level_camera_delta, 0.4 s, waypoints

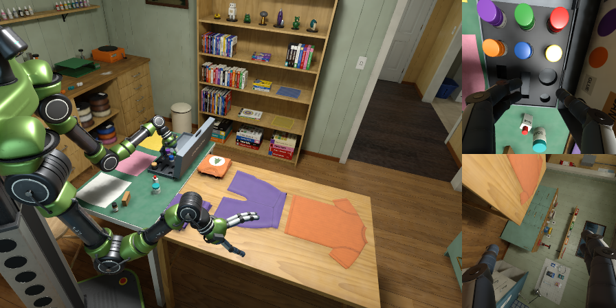R 103 774 602, 94 31 15, 24 -89 39, 126, tips 0 -75 146, 12 74 147, -12 74 147. L -302 1000 1319, 0 100 1, 94 0 -34, 53, tips 0 36 146, 12 -35 147, -12 -35 146. Base. Camera 1895, 3 58 81, 100 -6 0

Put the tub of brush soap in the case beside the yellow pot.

R500500500 L450499366499500500501t500500500i500500500m500500500 B500500500
